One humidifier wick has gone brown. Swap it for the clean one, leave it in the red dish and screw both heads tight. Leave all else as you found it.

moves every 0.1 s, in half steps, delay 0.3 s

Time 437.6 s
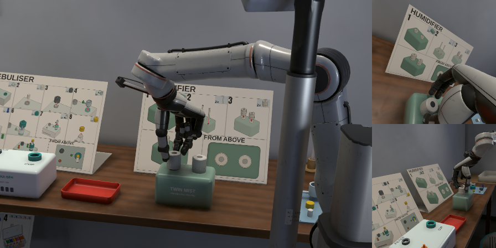C518 R500631607501600500551500586047t521531676i533599678m509600678r486558589l469557578e575555526

R503496498502418503500l500500501
R503494498501428504500r500499502
R504496499500436503500
R504498499500442503500
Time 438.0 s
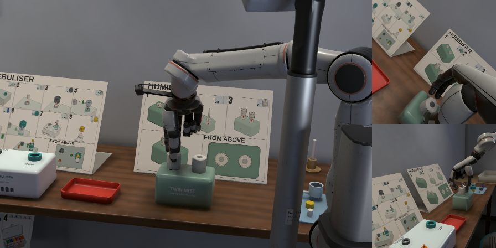C518 R500631606502600499488501599045t521533676i533599678m509600678r486558593l470555584e591553518

R503498500501448504500
R503498500501452504500
R504498499500456503500
R504500502498454501500
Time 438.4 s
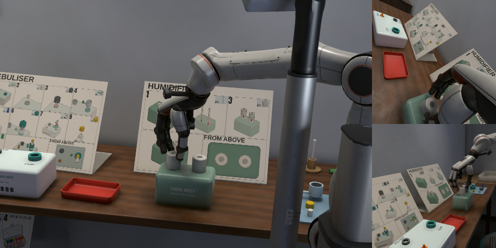C518 R499631606502600499443501582045t521533676i533599678m509600678r486557594l470555584e597553513

R504500502498452501500
R503500500500450503500
R502500499500448503500
R503500500497446502500
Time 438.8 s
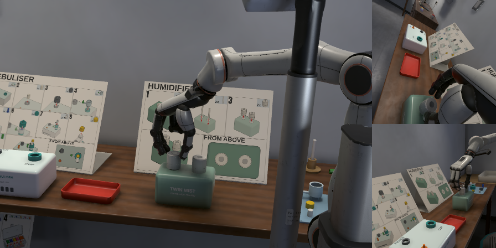C518 R500631606501600500418501557045t521533676i533600678m509600678r486557594l470555584e596553513

R503500500496440501500
R503502500497434500500
R502504499497426500500
R504504499497420500500
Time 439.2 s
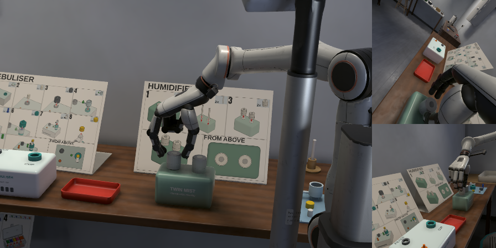C518 R500631606500600501402500520045t521533676i533600678m509600678r486557594l470555584e592553519

R503504500496416498500
R503504500496416498500t500501500i500498500m500497500
R502504499494424499500t500504500i500495500m500495500
R502504499495436496500m500495500
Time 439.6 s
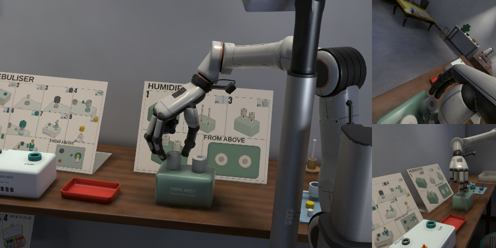C518 R500631606499600502407500462045t521533676i533600678m509600678r486557594l470555584e584555533

R502508499496458495500t500503500i500495500m500495500
R502510499496476498500t500498500i500495500m500495500
R502506499496490498500i500495500m500495500
Rt499500500i501500500m500499500
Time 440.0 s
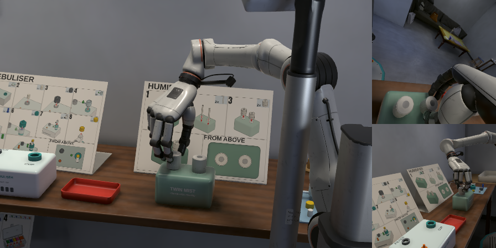C518 R500632606499600501439500420038t522536676i533595678m509595678r486557594l470555584e574561548

Rt501514497i499495498m499494497r500500498l501500499
Rt502529493i498488496m499488495r500500496l501500496
R503500498500504500500t503532491i498485496m499486494r500500496
R503498498500522500500t502525493i498488496m500488495r500500496l501501496
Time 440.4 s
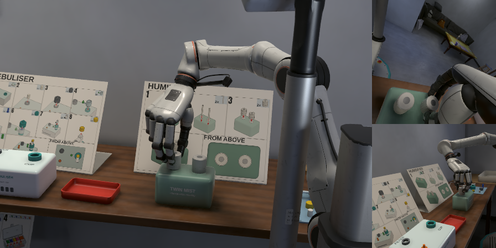C518 R500634606500600500445500416036t521535676i534592678m509591678r486557594l470555584e571563551

R502500499500544500500t503528492i498486496m500486495r499500496l501501496
R502500499503564500500t504532490i498485495m499484494r499500496
R503498498503578500500t505535488i498483494m499483493r500501496l500501497
R503500498502584503500t505537487i497482494m499482492r500501496l500501497
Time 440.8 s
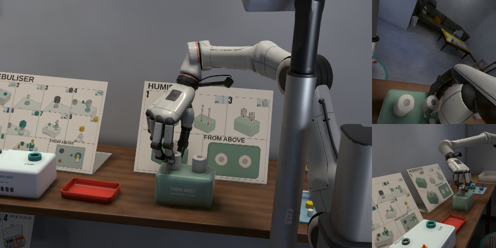C518 R500634606500600499436500423031t520538676i533590677m509591677r486557589l470556580e572562550

R502498499502582503500r500501496l500501497
R500498497504578502500r500501496l500501497
R500498497504574502500
R500498497504566502500t506537487m499483493r499502498l500501498
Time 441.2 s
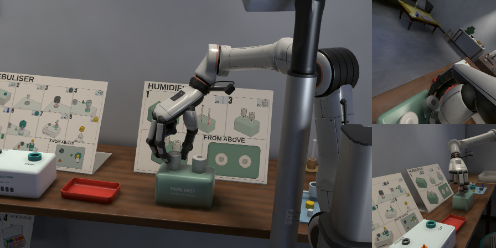C518 R500634606501600499404501472030t520539676i534590677m509590677r486557584l470558575e582556537

R500498497504560502500
R500498497504556502500
R500498497504552502500r500502499
R500498497503548500500
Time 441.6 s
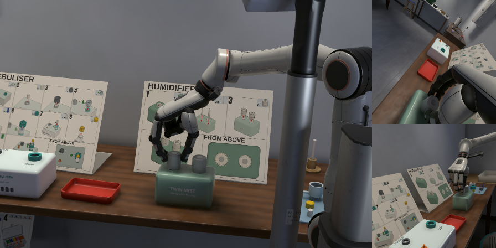C518 R500634606501600498403501525030t520539676i534590677m508590677r486559580l469559572e590553522

R499498498503546500500
R499498498503544500500
R499498498503542500500
R499498498502544499500
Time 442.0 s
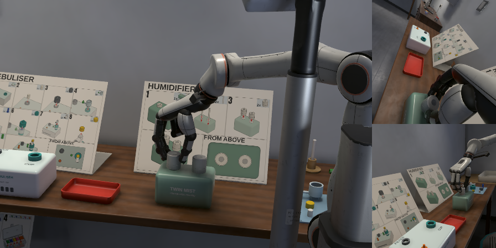C518 R500634606500600498420501560030t520539676i534590677m508590677r486561579l469559572e595553514

R499498498502546499500
R499498498502552499500
R500496500503560500500
R498496501502570499500
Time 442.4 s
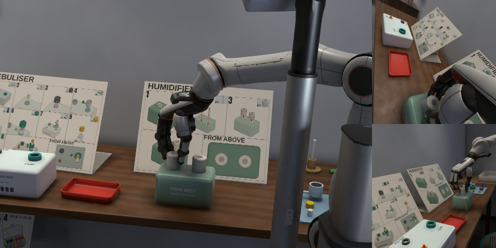C518 R500634606500600499444501583030t519539676i534590677m508590677r486561579l469559572e597553513

R498496501502580499500
R498496501502588499500
R498496501502592499500
R498496501500588497500t508537487
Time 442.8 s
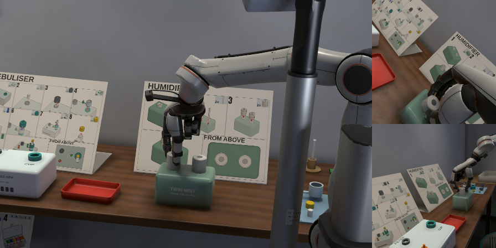C518 R500634606499600499490501600030t519539676i534590677m508590677r486561579l469559572e594553516

R498496501500578497500t507533490i497483495m500484494
R498496501500552497500t503515496i499492498m500493497
R500496503499524498500t499500500i500500499m500500499
R500496503499508498500t500499500i500501500m500501500
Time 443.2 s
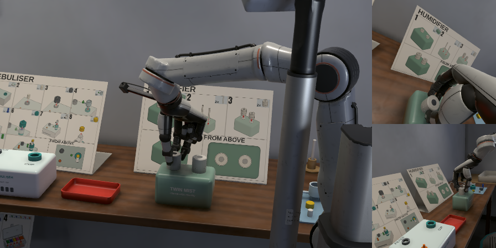C518 R500635606499600500554500584030t519539676i534590677m508590677r486561579l469559572e579554524

R500496500499506498500t501499500i500502500m500501500
R500498500500502500500t501499500i500502500m500501500
R500498500500496500500t501497500i500504500m500503500
R502490499500490500500t502495500i500506500m500507499r500498506l501498505
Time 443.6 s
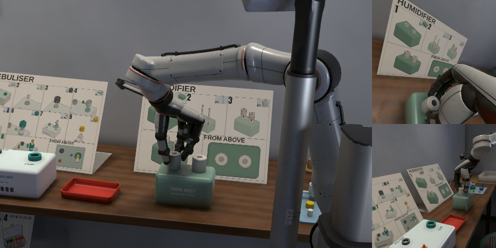C518 R500634606500600500569500572034t518537676i534592678m508592678r486561579l469559572e571557529

R502482499500484500500t502497500m501507499r500498505l500498504
R502482499500466500500i500503500m501504500r500497509l501498508
R502490499500442500500r500499507l500499504
R502494499500422500500t501501501m500499501r500499506
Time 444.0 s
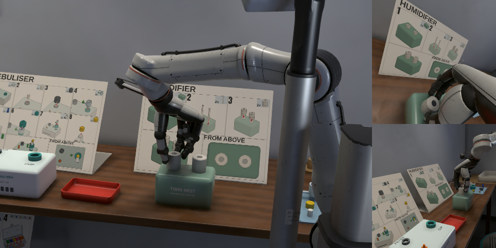C518 R500633607500600500566500575043t520533676i534597678m508598677r486559583l469558575e571557528

R503496498498410501500i500501500l500500502
R503496498500410503500r500500503
R503494498502418503500l501500502
R502496499502428503500r500500502l501500502
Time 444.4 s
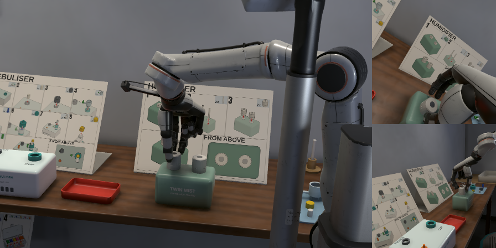C518 R500632606501600499524501597045t521533677i534599678m509600678r486557591l469556580e582554523

R502498499501434504500l501500502
R504498499500442503500l500500502
R504496499500448503500l500499502
R504498499500454503500
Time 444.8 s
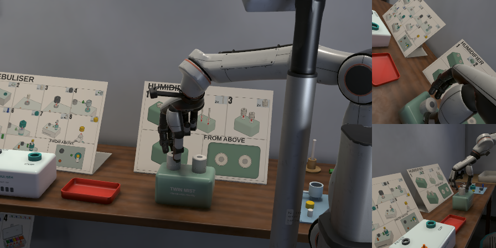C518 R499631606502600500464501593045t521533677i534600678m509599678r486557594l470556583e595553515

R504498502500454503500
R503500500500454503500
R503500500498454504500
R503500500497452502500
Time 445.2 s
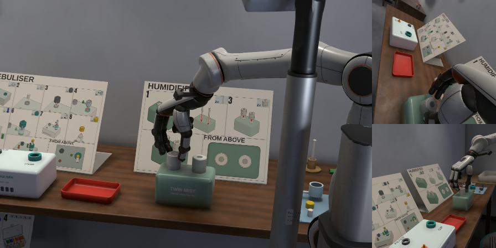C518 R500631606502600500430501572045t521533677i534600678m509599678r486557594l470555585e597553513

R503500500498448501500
R503500500498446501500
R502500499497440502500
R502500499496436501500
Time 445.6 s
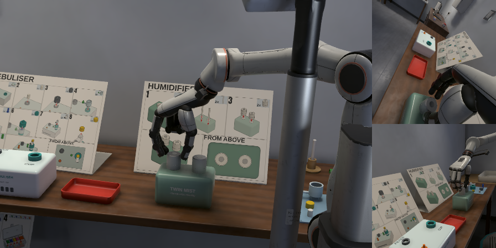C518 R500631606501600501409501541045t521533677i534600678m509599678r486557594l470555585e595553515

R503502500497428500500
R504504499497420500500
R504504499496416498500
R503504500496416498500t500503500m500498500
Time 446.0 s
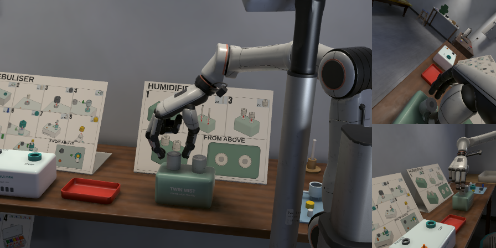C518 R499631606500600501400500495045t521533677i534600678m509599678r486557594l470555585e589553524

R500504500494422499500t500506500i500496501m500495500
R502506499496434498500t500506500m500495500
R502508499495456496500t500501500i500495500m500495500
R500510497495476496500i500493500m500495500
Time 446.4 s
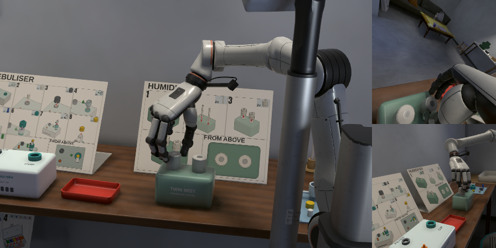C518 R500632606499600502423501437043t521535677i534600678m509598678r486557594l470555585e579558541

R500508497498488497500i500493500m500495500
R502502499499496498500i500494500m500499500
Rt500508498i499497499m500498499l501500499
Rt501523494i498491497m500491496r500500497l501501497
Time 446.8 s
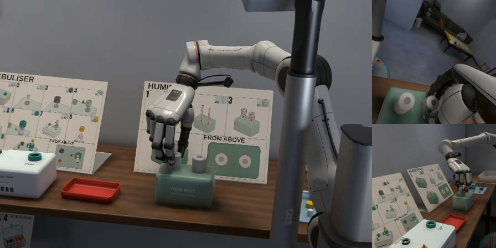C518 R500634606499600500445500417035t522536677i534592679m509592678r486557594l470555585e572563550

R502500499500502500500t503536488i497484494m499484493r500500496l501501496
R502498499500520500500t503536488i498482494m499484493r500500496l501501496
R500498497500544500500t503536488m499483493r500500496l501501496
R500498497501564502500t504538487i497481494m500483493r500500496
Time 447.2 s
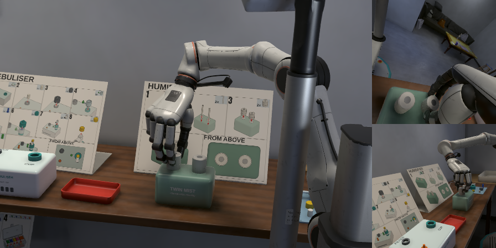C518 R500634606500600500445500416032t521538677i534591678m509591678r486557592l470556583e571563551

R502498496501576502500t504540486i496480493m500482492r500500496l500501497
R502498496501582502500r499501496l500500497
R500498497504582502500r499501496l500501497
R500498497504580502500
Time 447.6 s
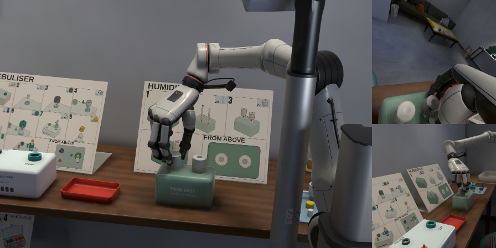C518 R500634606501600499418500442030t521539677i534590678m509590677r486557587l470557578e576560545

R500498497504574502500m499482493r500501496l500501497
R500498497504568502500
R500496497504562502500
R500498497504556502500r500502499l500501499
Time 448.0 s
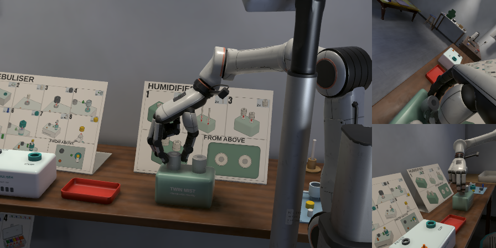C518 R500634606501600498400501499030t521538677i534590678m509590677r486558583l469558575e586554529

R500498497504552502500
R500496497504548502500
R500496497503544500500t505540485r499502499
R499496498502542499500
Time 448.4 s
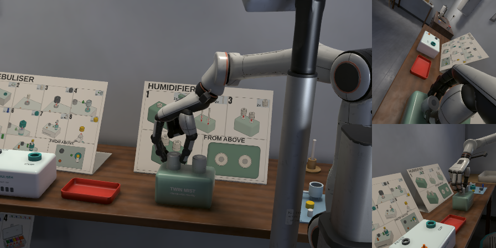C518 R500635606500600498410501544030t521538677i534590678m508590677r486559580l469559572e593553517

R499496498502544499500
R499496498503544500500
R499496498503546500500
R499496498502550499500
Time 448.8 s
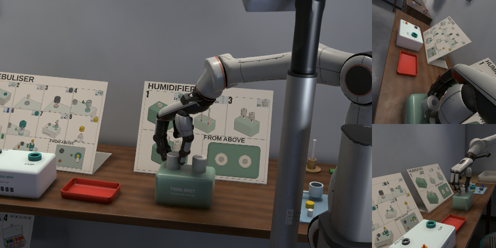C518 R500635606500600499430501572030t520539676i534590678m508590678r485561579l469560572e597553513

R497496500502556499500
R498496501502568499500
R498496501502580499500
R498496501502588499500t506540486
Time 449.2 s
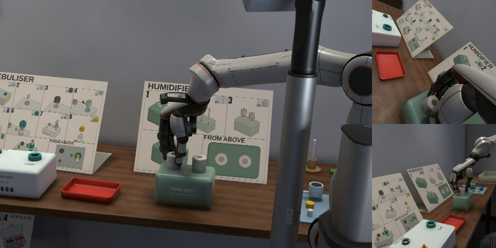C518 R500635606500600499461501592030t520539676i534590678m508590678r485561579l469560572e597553513

R498494501502592499500
R498494501500588497500
R498496501500580497500t506538487i497481493m500482492
R498496501499556498500t503519495i499491497m500491496
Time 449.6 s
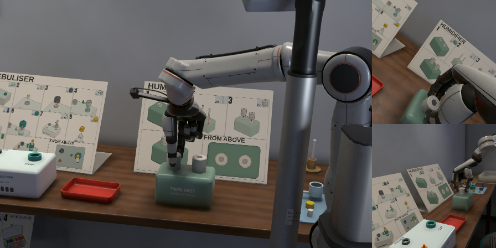C518 R500635606499600500522500597030t520539676i534590678m508590678r485561579l469560572e588553519

R498494501499528498500t500499500i499500500m500499500
R500494503499510498500i500501500m499500500
R500496503500504500500t501499500i500501500m500501500
R500498500t501499500i500502500m500502500
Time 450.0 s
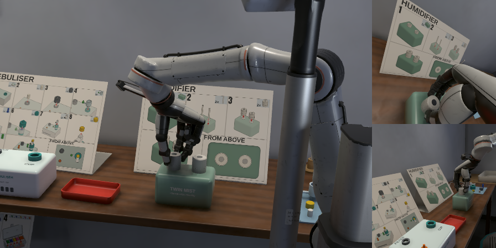C518 R500635606499600500567500574031t520539676i534591678m509591678r485561579l469560572e572556528

R502498499500498500500t501498500i500503500m500503500
R502492499499492498500t501494500i500507500m500507499r500499502l500499502
R502482499499486498500t501497500r500497509l501497507
R502482499500466500500m501504500r500498506l501498505
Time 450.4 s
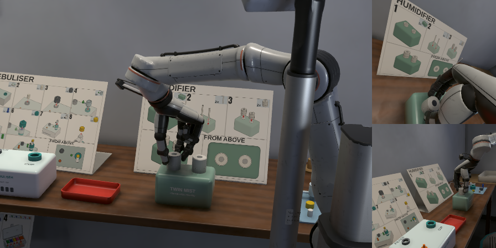C518 R500635607499600500569500572036t520536677i534593678m508594679r485561579l469560572e571557529

R502490499501442502500t500501500m501500500r500498509l501498507
R503494498501424502500t500501500r500499507l501499506
R502494496500412500500r500498505
R500496497501410502500r500500503
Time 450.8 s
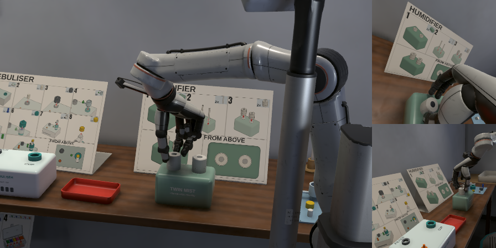C518 R500632607500600499553500585046t521532677i534599678m509600678r486559586l469557578e574556527

R502496499501418504500r500500501l501500501
R503496498500428503500r500500501
R504496499500436503500
R504498499501442504500
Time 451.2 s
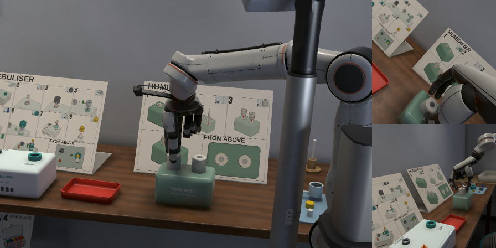C518 R499632606502600499491501600045t521533677i534599678m509599678r486557593l470556584e590553518

R504496499501448504500
R503498500500450503500
R503498500500452503500
R503500500500456503500
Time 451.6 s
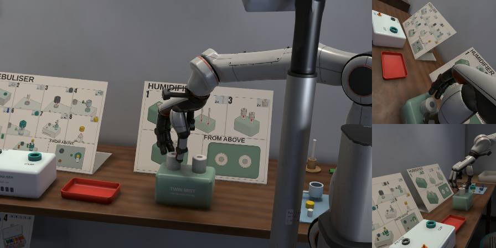C518 R500632606501600500446501584045t521533677i534599678m509599678r486557594l470556584e597553513

R504500499500454503500
R503500500498452501500
R503500500497450502500
R502500499497446502500
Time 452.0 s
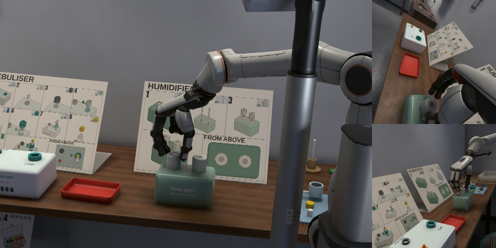C518 R500631606501600500419501559045t521533677i534599678m509599678r486557594l470556584e597553513

R503500500498440501500
R503500500497434500500
R503502500496428501500
R502504499496422501500
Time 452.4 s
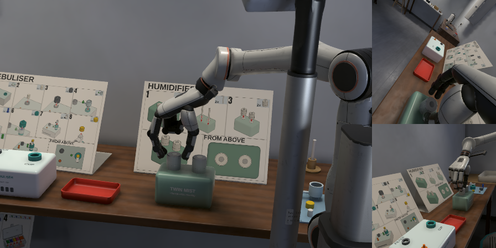C518 R500632606500600501403500522045t521533677i534599678m509599678r486557594l470556584e592553518

R502506499497416500500
R503506500496414498500t500501500i500498500m500499500
R503504500495422496500t500505500i500494500m500495500
R503504500495432496500t500505500
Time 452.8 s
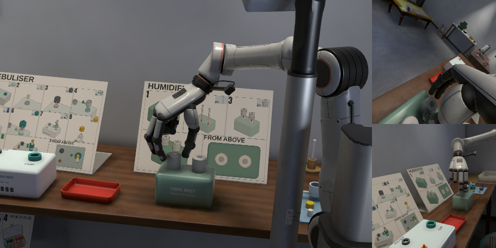C518 R500632606499600502406500466045t521533677i534599678m509599678r486557594l470556584e584555532

R502506499496454498500t500505500i500494500m500495500
R500510497496474498500t500499500i500494500m500495500
R500508497498488497500i500499500m500495500
Rm500495500
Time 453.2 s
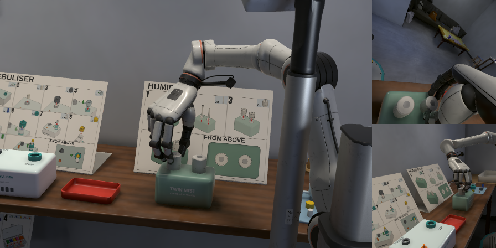C518 R500633606499600501438500421037t522537677i534594678m509595678r486557594l470556584e574561547

Rt501511498i499494499m500497499r500500499
Rt502524494i498487496m499491496r500500496l500500497
Rt502526493i498486496m499490495l501500496
R502498499500518500500t502528492i498485495m499488495r500500496
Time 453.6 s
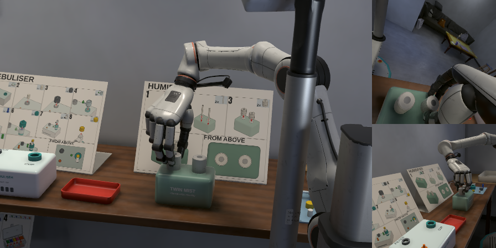C518 R500634606500600500445500416035t521535677i534592678m509590678r486557594l470556584e571563551

R502498499500544500500r500500496l501501496
R502498499501566502500r500500496
R502498499501580502500t503532490i497483495m500487495r500501496l500501497
R503498498502584503500t504536488i497482494m500485494r500501496l500501497
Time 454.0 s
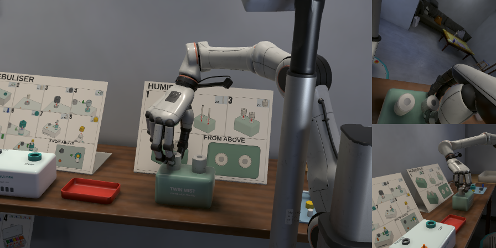C518 R500635606501600500437500422030t521538676i534590678m508589677r486557589l470556580e572563550

R503498498504586502500t504538487i497480494m499484493r500501496l500501497
R502498496504582502500r500501496l500501497
R502498496505576504500i497481493l500501497
R500498497505568504500r499502498l500501498
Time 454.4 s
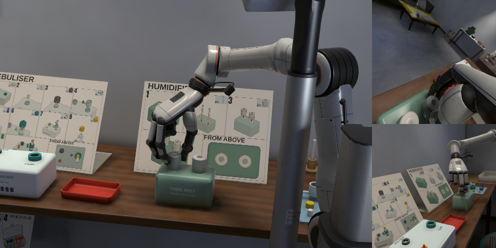C518 R500635606501600499404501471030t521539676i534590678m509590677r486558584l470558576e581556537

R500498497504562502500
R500498497503556500500
R500498497503552500500r500502499
R500496497503548500500
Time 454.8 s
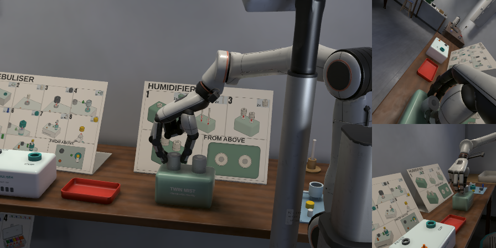C518 R500635606500600499404501527029t520539676i534589678m508589677r486559580l469559573e590553521

R500496497503544500500
R499496498503544500500
R499496498503546500500
R499496498503546500500t506538486
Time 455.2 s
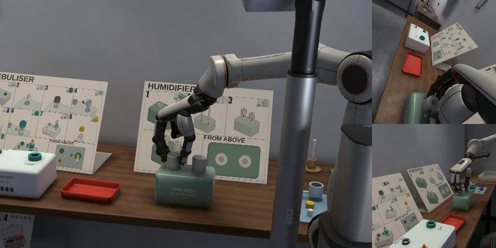C518 R500635606500600498421501561029t520539676i535589678m508590677r486561580l469559572e595553514

R499496498502550499500
R499496498502556499500
R499496498502560499500
R497496500502568499500
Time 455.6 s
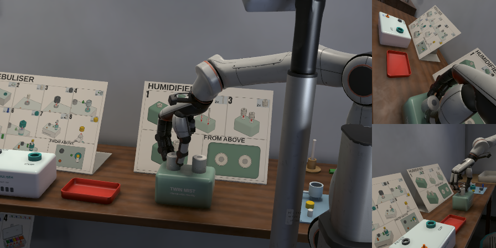C518 R500635606499600499448501585029t520539676i535589678m508590677r486561580l469559572e597553513

R497494500502582499500t506537487i496480493m500483493
R498494501503588498500
R498494501500582497500
R498494501500566497500
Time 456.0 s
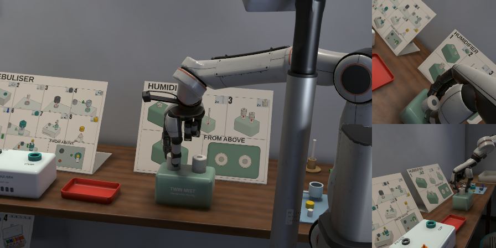C518 R500635606499600499495501600029t520540676i535589678m508590677r486561580l469559572e593553516

R500494500500534497500
Rt512537487m500481492
hold
hold
